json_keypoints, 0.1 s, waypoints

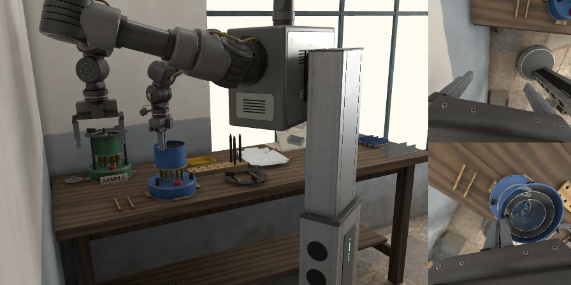R 535 49 208, 1 -1 -100, 31 -95 1, 6. L 431 401 321, 0 0 -100, -61 -79 0, 110. Base. Camera -478 1051 582, 59 -77 -25, -80 -60 -3
{"right": {"points": [533.6, 50.1, 327.8, 530.4, 61.7, 207.7, 538.6, 36.8, 207.9]}, "left": {"points": [430.6, 400.8, 440.9, 391.1, 349.7, 320.6, 470.3, 452.8, 321.1]}, "base": [0.0, 0.0, 0.000]}

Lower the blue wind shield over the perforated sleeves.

{"right": {"points": [533.7, 50.5, 328.4, 528.6, 64.8, 208.2, 538.9, 33.6, 208.6]}, "left": {"points": [430.3, 400.6, 441.0, 390.9, 349.5, 320.8, 470.1, 452.6, 321.3]}}
